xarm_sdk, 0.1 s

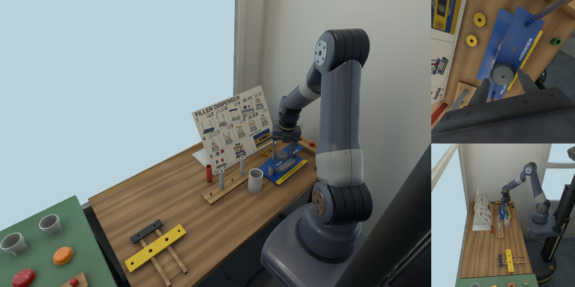R 391 -228 114, -1 -1 -100, -74 -67 1, 62. Base. Camera -45 483 778, 62 -49 -62, -64 -77 -3
arm.set_servo_cartesian([390.6, -228.0, 114.0, 179.6, 0.0, -48.0])
arm.set_gripper_position(481)
base.move(0.0, 0.0, 0.0)

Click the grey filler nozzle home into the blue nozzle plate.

arm.set_servo_cartesian([390.6, -227.0, 121.8, 179.7, 0.2, -45.9])
